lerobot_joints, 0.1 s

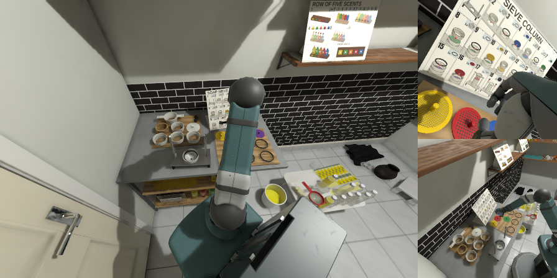R joints 51 36 109 -6 -1, 442 -447 917, 3 -5 -100, 64 -77 6, 12, tips 17 28 106, 17 66 108, 7 44 75. Torso joints 649. Base. Head -39 49. Camera 1 123 1598, 51 -42 -75, -63 -77 0
{"j1.pos": 50.9, "j2.pos": 35.5, "j3.pos": 109.5, "j4.pos": -5.6, "j5.pos": -0.7, "grip.pos": 13, "thumb_x.pos": 16.9, "thumb_y.pos": 27.7, "thumb_z.pos": 106.1, "index_x.pos": 17.4, "index_y.pos": 66.5, "index_z.pos": 107.8, "middle_x.pos": 6.5, "middle_y.pos": 43.5, "middle_z.pos": 74.5, "t1.pos": 648.9, "forward.pos": 0.0, "left.pos": 0.0, "turn_left.pos": 0.0, "pan.pos": -39.4, "tilt.pos": 48.7}

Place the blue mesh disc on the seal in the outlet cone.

{"j1.pos": 55.6, "j2.pos": 40.3, "j3.pos": 103.6, "j4.pos": -4.5, "j5.pos": -0.8, "grip.pos": 13, "thumb_x.pos": 16.8, "thumb_y.pos": 27.5, "thumb_z.pos": 106.1, "index_x.pos": 16.9, "index_y.pos": 66.6, "index_z.pos": 107.7, "middle_x.pos": 6.5, "middle_y.pos": 43.5, "middle_z.pos": 74.6, "t1.pos": 648.9, "forward.pos": -0.1, "left.pos": 0.0, "turn_left.pos": 0.0, "pan.pos": -39.4, "tilt.pos": 48.7}
